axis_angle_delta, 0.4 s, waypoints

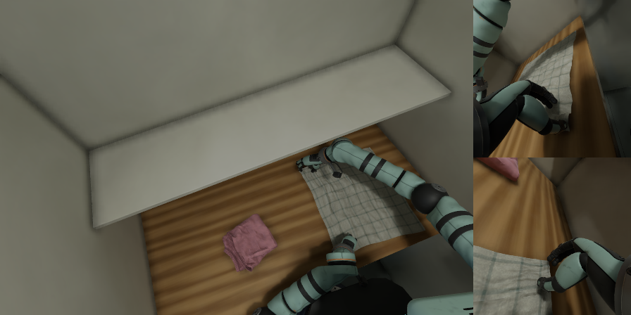R 617 -84 31, 4 1 -100, 52 86 3, 34, tips 12 16 104, 18 62 105, 3 63 106. L 285 -76 31, 1 -2 -100, -64 77 -2, 35, tips 12 -16 104, 18 -63 106, 3 -63 106. Base. Camera 182 242 1003, 52 -6 -85, -28 -95 -11

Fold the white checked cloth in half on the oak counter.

right position: -0.1 -0.2 -1.2; rotation: 0.00 0.33 -0.94 4.9; thumb: -0.1 -0.1 0.0; index: 0.0 0.1 0.0; middle: 0.0 0.0 0.0
left position: 0.2 0.1 -1.2; rotation: 0.00 0.03 1.00 4.3; gripper: 3.4; thumb: 0.0 -0.1 0.0; index: 0.1 0.0 0.0; middle: 0.0 0.0 0.0
base: 0.0 0.0 0.0
